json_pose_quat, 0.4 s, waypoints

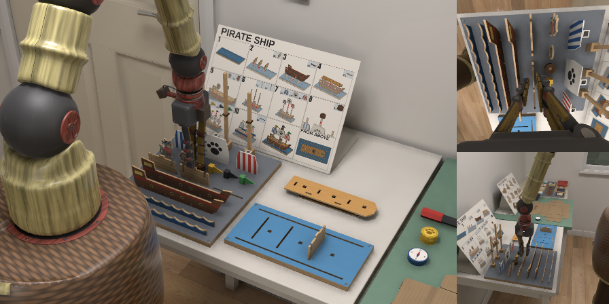R 542 178 76, 0 -1 -100, 98 20 0, 17. Base. Camera -507 -922 1207, 59 55 -59, 67 -74 -2
{"arm": {"position": [0.542, 0.178, 0.076], "rotation": [0.001, 0.631, 0.776, -0.004], "gripper": 0.017}, "base": [0.000, 0.000, 0.000]}

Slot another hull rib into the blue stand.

{"arm": {"position": [0.543, 0.180, 0.029], "rotation": [0.001, 0.632, 0.775, 0.000]}}
